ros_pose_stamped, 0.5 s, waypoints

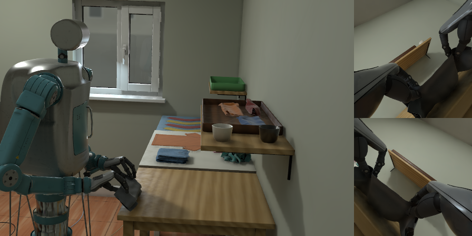R 328 -81 72, 77 23 -60, 57 17 80, 0, tips 14 40 126, 21 52 126, 2 50 127. L 329 78 72, 77 -24 -59, -57 18 -80, 0, tips 16 -36 126, 24 -49 125, 5 -50 126. Base. Camera 616 -1687 710, -6 98 -21, 100 6 4
right_pose: {position: {x: 0.3280, y: -0.0806, z: 0.0716}, orientation: {x: 0.533, y: 0.717, z: 0.360, w: 0.269}}
right_gripper: {position: 0.0000}
right_thumb: {thumb_x: 0.0141, thumb_y: 0.0397, thumb_z: 0.1256}
right_index: {index_x: 0.0207, index_y: 0.0522, index_z: 0.1258}
right_middle: {middle_x: 0.0025, middle_y: 0.0497, middle_z: 0.1266}
left_pose: {position: {x: 0.3290, y: 0.0782, z: 0.0718}, orientation: {x: -0.527, y: 0.721, z: -0.364, w: 0.266}}
left_gripper: {position: 0.0000}
left_thumb: {thumb_x: 0.0161, thumb_y: -0.0362, thumb_z: 0.1256}
left_index: {index_x: 0.0244, index_y: -0.0487, index_z: 0.1253}
left_middle: {middle_x: 0.0049, middle_y: -0.0503, middle_z: 0.1262}
base: {forward: 0.0000, left: 0.0000, turn_left: 0.000}

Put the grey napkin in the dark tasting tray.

right_pose: {position: {x: 0.4699, y: -0.0803, z: 0.2106}, orientation: {x: 0.555, y: 0.742, z: 0.301, w: 0.224}}
right_thumb: {thumb_x: 0.0169, thumb_y: 0.0641, thumb_z: 0.1159}
right_index: {index_x: 0.0196, index_y: 0.0382, index_z: 0.1198}
right_middle: {middle_x: 0.0046, middle_y: 0.0400, middle_z: 0.1212}
left_pose: {position: {x: 0.4708, y: 0.0779, z: 0.2103}, orientation: {x: -0.551, y: 0.742, z: -0.306, w: 0.227}}
left_thumb: {thumb_x: 0.0171, thumb_y: -0.0612, thumb_z: 0.1158}
left_index: {index_x: 0.0187, index_y: -0.0335, index_z: 0.1187}
left_middle: {middle_x: 0.0050, middle_y: -0.0420, middle_z: 0.1217}
base: {forward: 0.0001, left: 0.0000, turn_left: 0.000}
